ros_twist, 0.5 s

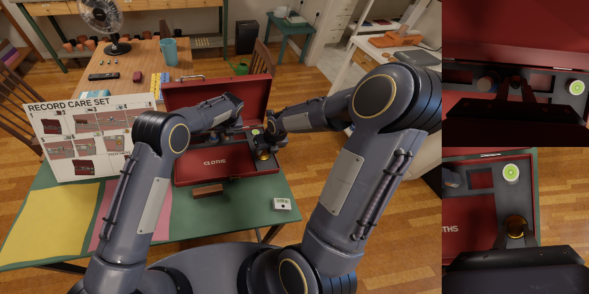R 488 -254 51, 25 0 -97, 1 -100 0, 31. L 604 -119 40, 26 0 -97, 1 -100 0, 24. Base. Head -9 52. Camera 48 -13 675, 61 -9 -78, -15 -99 0

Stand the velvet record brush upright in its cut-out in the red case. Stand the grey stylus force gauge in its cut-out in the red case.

right_twist: {linear: {x: -0.001, y: 0.000, z: 0.000}, angular: {x: 0.00, y: 0.00, z: 0.00}}
right_gripper: {position: 0.046}
left_twist: {linear: {x: -0.001, y: 0.001, z: 0.002}, angular: {x: 0.00, y: 0.00, z: 0.00}}
left_gripper: {position: 0.034}
cmd_vel: {linear: {x: 0.000, y: 0.000}, angular: {z: 0.000}}
head: {pan: 0.00, tilt: 0.00}
